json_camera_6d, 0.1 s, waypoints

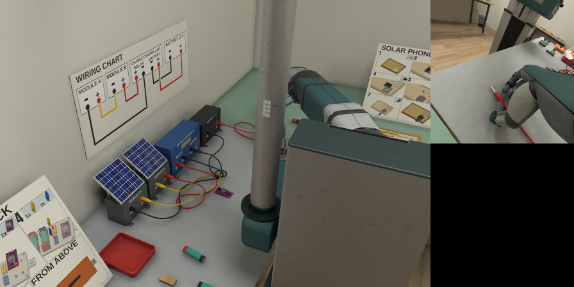R 249 25 1447, 26 84 48, -19 53 -83, 14, tips 17 26 107, 17 67 108, 6 43 74. Base. Camera 811, 0 -84 -54
{"arm": {"position": [0.249, 0.025, 1.447], "rotation": [0.946, -0.129, -0.297, -0.186, 0.533, -0.825], "gripper": 0.014, "thumb": [0.017, 0.026, 0.107], "index": [0.017, 0.067, 0.108], "middle": [0.006, 0.043, 0.074]}, "base": [0.000, 0.000, 0.000]}

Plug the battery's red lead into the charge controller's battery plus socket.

{"arm": {"position": [0.250, 0.030, 1.451], "rotation": [0.946, -0.128, -0.297, -0.186, 0.534, -0.825], "gripper": 0.014, "thumb": [0.017, 0.026, 0.107], "index": [0.017, 0.067, 0.108], "middle": [0.006, 0.043, 0.074]}, "base": [0.000, 0.000, 0.000]}
